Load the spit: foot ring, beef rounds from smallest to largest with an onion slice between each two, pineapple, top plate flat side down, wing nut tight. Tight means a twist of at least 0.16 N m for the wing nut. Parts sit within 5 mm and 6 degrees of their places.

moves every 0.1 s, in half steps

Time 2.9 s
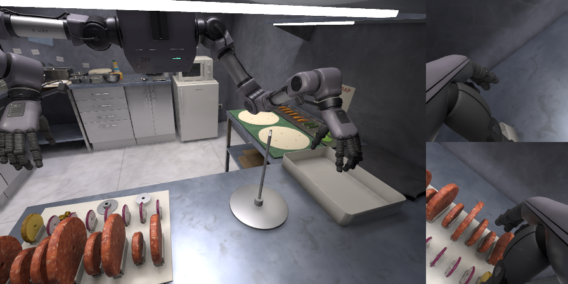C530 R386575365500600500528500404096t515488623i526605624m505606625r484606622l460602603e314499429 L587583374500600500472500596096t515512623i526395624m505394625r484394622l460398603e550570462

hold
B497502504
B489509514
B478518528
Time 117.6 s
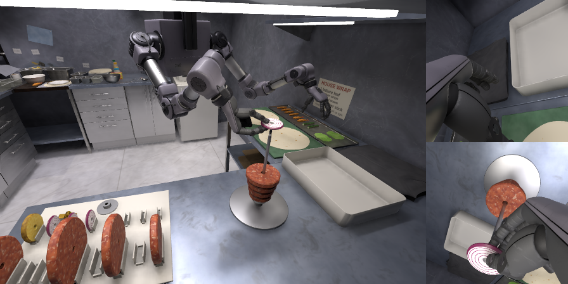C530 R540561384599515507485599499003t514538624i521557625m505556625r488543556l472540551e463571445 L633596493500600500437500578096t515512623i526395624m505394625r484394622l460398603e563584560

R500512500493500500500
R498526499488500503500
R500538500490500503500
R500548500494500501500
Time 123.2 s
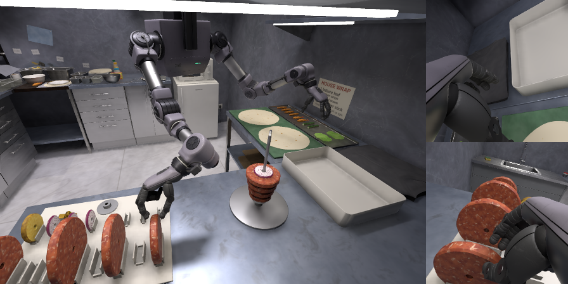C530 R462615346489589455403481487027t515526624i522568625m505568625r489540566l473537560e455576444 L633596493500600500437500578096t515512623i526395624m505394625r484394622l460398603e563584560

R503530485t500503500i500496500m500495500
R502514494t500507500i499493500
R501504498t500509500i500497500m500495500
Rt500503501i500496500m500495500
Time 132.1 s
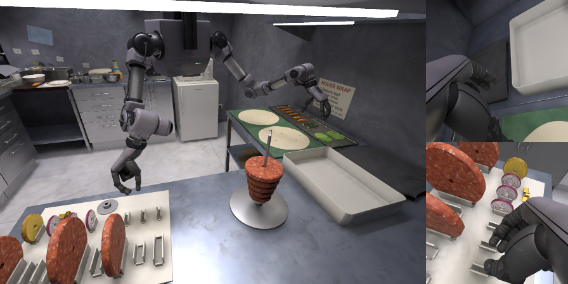C530 R434615371528590467404523483018t515531624i522564625m505563625r489540566l473538560e409595459 L633596493500600500437500578096t515512623i526395624m505394625r484394622l460398603e563584560

R408520487489506539500
R408522487489504539500
R405522487490504537500
R408522490491504536500
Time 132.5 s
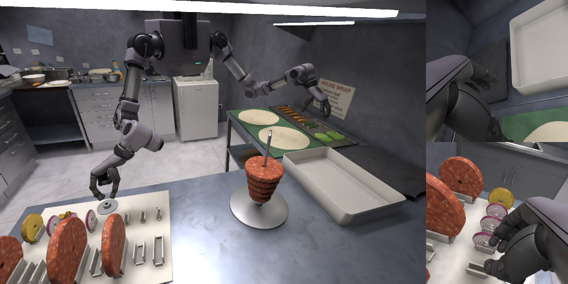C530 R414620368502591459401496486018t515531624i522564625m505563625r489540566l473538560e401595462 L633596493500600500437500578096t515512623i526395624m505394625r484394622l460398603e563584560

R426516490492502531500
R449512492495502524500
R472506497496502512500
hold
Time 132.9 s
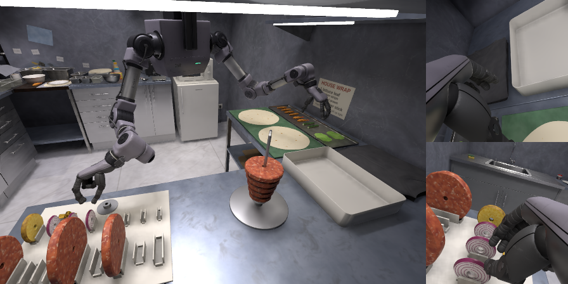C530 R401622366486589456403478488018t515531624i522564625m505563625r489540566l473538560e396594463 L633596493500600500437500578096t515512623i526395624m505394625r484394622l460398603e563584560

hold
hold
R503520492
R506538485
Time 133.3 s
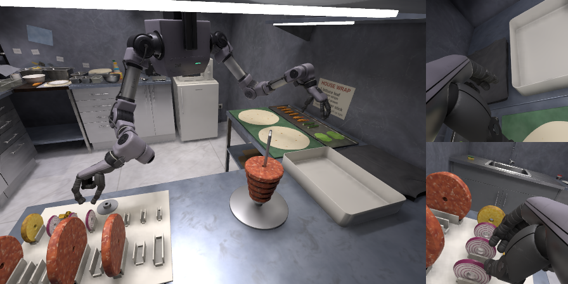C530 R401623366486588456403478488018t515531624i522564625m505563625r489540566l473538560e397595463 L632596493500600500437500578096t515512623i526395624m505394625r484394622l460398603e563584560

R506546482502502501500
R506544482t500501500m500499500
R502532487500500500500t500504500i500497500m500496500
R502516494
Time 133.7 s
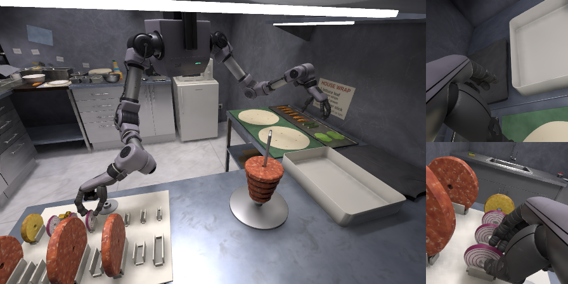C530 R402632362485589456403478488016t515532624i522563625m505562625r489540566l473538560e403595462 L633596493500600500437500578096t515512623i526395624m505394625r484394622l460398603e563584560

R501504498t500504500i500497500m500495500
Rt500504500i500497500m500495500
Ri500497500m500495500
Rt500504500i500497500m500495500
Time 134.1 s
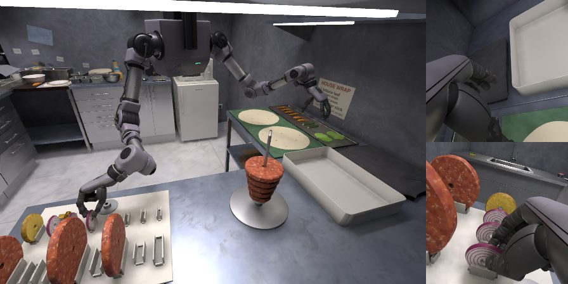C530 R403633362485589456403478488007t515536624i522559625m505557626r489540566l473538560e403596462 L633596493500600500437500578096t515512623i526395624m505394625r484394622l460398603e563584560

Rt500499500i500496501m500500499
R500498500m500501499
R500496500i500495500
R500486500t501503499i500497499m500499500
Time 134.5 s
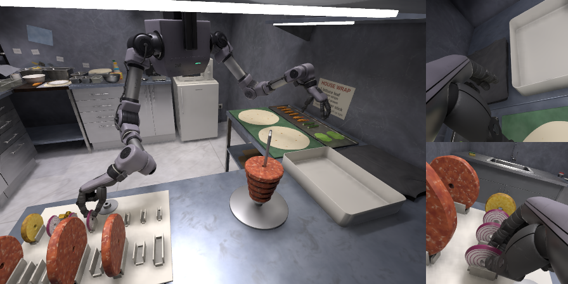C530 R403632362485589456403478488007t514534625i521556626m505557625r489540566l473538560e403596462 L633596493500600500437500578096t515512623i526395624m505394625r484394622l460398603e563584560

R499472502t501509498i500497499m500496499r500500499l500500499
R496444512t502515496i500495498m500494498r500500497l500500497
R495422524t502516495i499493497m500494497
R507416530499500494500i499492497m500494497r500500497
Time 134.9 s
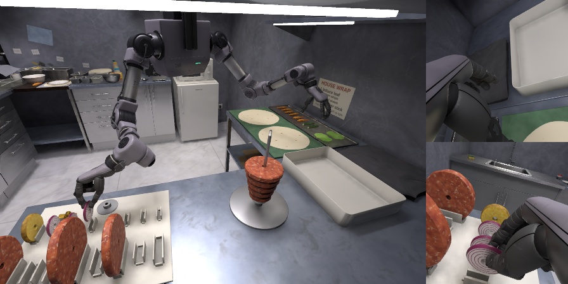C530 R402622365485589456403478488003t515537624i521556626m505556625r489540563l473538557e398594462 L633596493500600500437500578096t515512623i526395624m505394625r484394622l460398603e563584560

R526424529498500486500i499491497m500493497r500500497l500500498
R552438524498498476500l500500498
R574452515497498468500t501514495r500500497l500500498
R588458512497496463500r500501497l500500498
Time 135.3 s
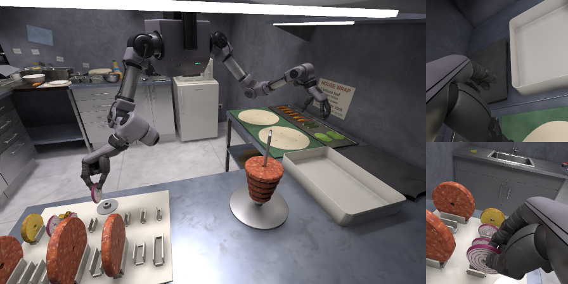C530 R412608370500589454401493488003t515537624i521555626m505555625r489540560l473538555e397594461 L632597493500600500437500578096t515512623i526395624m505394625r484394622l460398603e563584560

R592460510496496462500
R589462511497494460500r500501498l500501498
R587464510498494462500
R587464510500492463500r500501498l500501498
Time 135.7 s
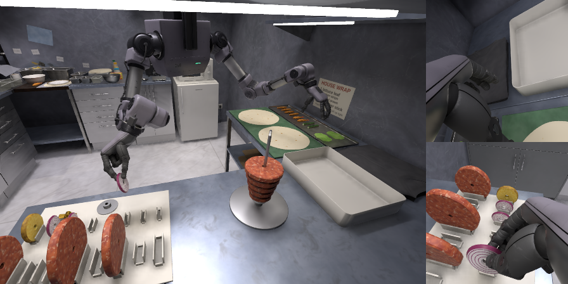C530 R432600372526584452403520484003t515537624i521555626m505555625r488541557l473538553e406595459 L632596493500600500437500578096t515512623i526395624m505394625r484394622l460398603e563584560

R587466510502490464500
R586466508502488464500
R586466508502486464500r500501499l500501499
R586466508504486464500
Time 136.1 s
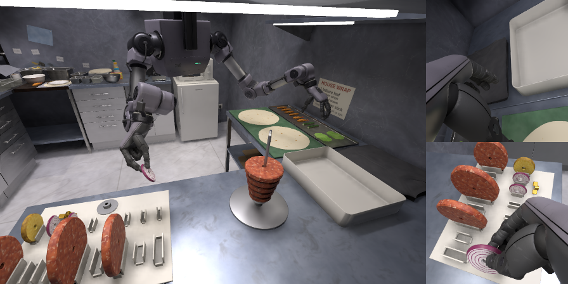C530 R451592374550574456413544477003t515537624i521555626m505555625r488542556l472539551e415595457 L632596493500600500437500578096t515512623i526395624m505394625r484394622l460398603e563584560

R588464508507486463500
R588464508508484466500
R590464509509484467500
R592466510514484468500
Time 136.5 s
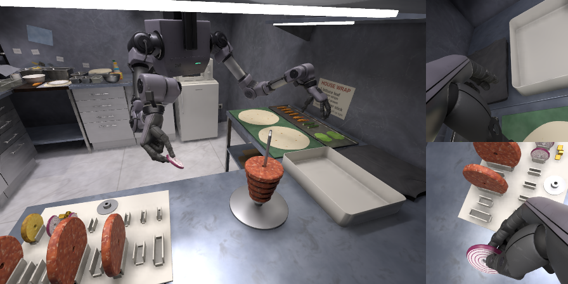C530 R471584376571561466430566471003t515537624i521555626m505555625r488543555l472540551e425593454 L632596493500600500437500578096t515512623i526395624m505394625r484394622l460398603e563584560

R591466508515484469500
R594464507517484467500
R594462507518484469500
R596464508520484473500
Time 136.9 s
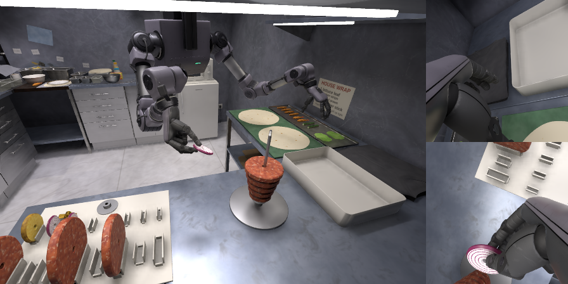C530 R492576378587546481450583474003t515537624i521555626m505555625r488543555l472540551e435588449 L632596493500600500437500578096t515512623i526395624m505394625r484394622l460398603e563584560

R597464507520486473500
R601462507522488474500
R600462509523488475500
R600462509523488475500
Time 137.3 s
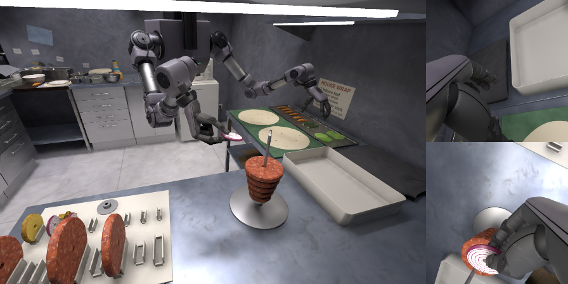C530 R513568381595531496469594484003t515537624i521555626m505555625r488543555l472540551e448581445 L633596493500600500437500578096t515512623i526395624m505394625r484394622l460398603e563584560

R600464509525490476500
R596472508521492481500
R590480509517492483500
R569494511510496490500
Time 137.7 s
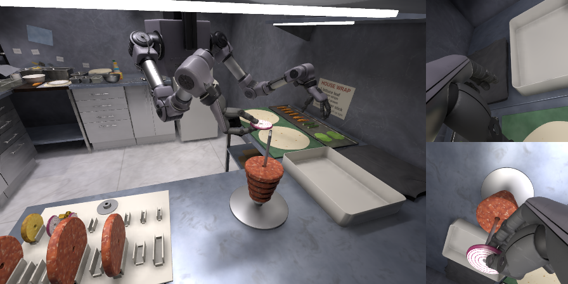C530 R534561383598516507484599497003t515537624i521555626m505555625r488543555l472540551e459572443 L633596493500600500437500578096t515512623i526395624m505394625r484394622l460398603e563584560

R546506509
R524508505
hold
hold
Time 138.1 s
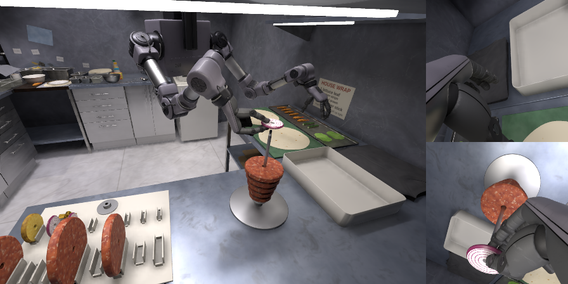C530 R540561384599515507485599499003t515537624i521555626m505555625r488543555l472540551e463571445 L633596493500600500437500578096t515512623i526395624m505394625r484394622l460398603e563584560

hold
R498516499
R498530499500500497500
R497544500
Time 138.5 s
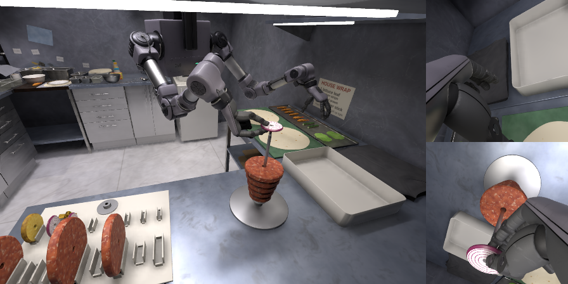C530 R540564384599514507486599498003t515537624i521555626m505555625r488543555l472540551e462572446 L633596493500600500437500578096t515512623i526395624m505394625r484394622l460398603e563584560

R498550499
R498570499
R500584500499500502500
R499582502498500509500
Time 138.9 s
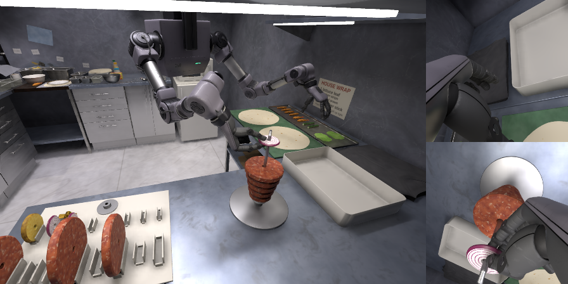C530 R540578384599514508486599498003t515537624i521555626m505555625r488543555l472540551e459578449 L633596493500600500437500578096t515512623i526395624m505394625r484394622l460398603e563584560

R502566501499500519500
R503546500499502529500
R503530500497500535500t501511497i500494498m500495498
R503518500497500528500t500504499i500498499m500498499
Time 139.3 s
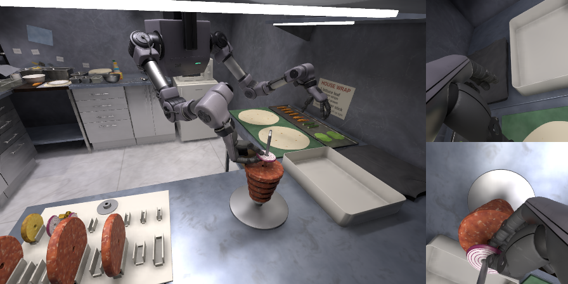C530 R540590384595532507469595497003t515537624i521555626m505555625r488543555l472540551e464576451 L632596493500600500437500578096t515512623i526395624m505394625r484394622l460398603e563584560

R502508501498500516500t500499500i500501500m500501500
R499504502
R500502500i500501500m500501500
Rt500500499i500501500m500501500
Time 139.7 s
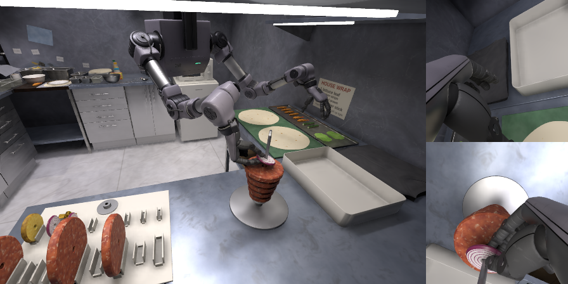C530 R540592384592538507462592496006t514535625i521557626m505557625r488543555l472540551e467574451 L633596493500600500437500578096t515512623i526395624m505394625r484394622l460398603e563584560

Rt500497500i500503500m500503500
Rt500495500i500504500m500504500
Rt500497500
Rt500499500m500503500
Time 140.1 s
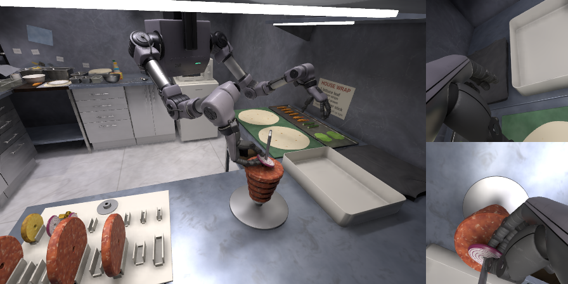C530 R540591384592538507462592496013t514532624i522560626m505560625r488543555l472540551e467574451 L633596493500600500437500578096t515512623i526395624m505394625r484394622l460398603e563584560

hold
R496502499m500502500
R488502499m500502500
R476504499
